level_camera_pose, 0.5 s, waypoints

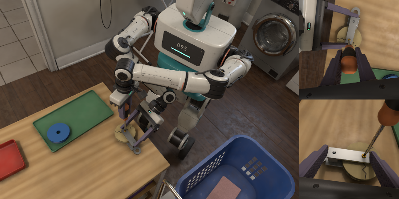R -3 957 512, -62 63 -47, -61 0 80, 99. L -29 811 540, 1 100 -1, -52 0 -85, 29. Base. Camera 999, 7 79 60, 100 -9 0
R499739378438563453439500580099 L493703385501600499448500415029 B500500500

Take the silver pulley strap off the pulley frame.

R499739378438562452439500579089 L492704385501600500560499420000
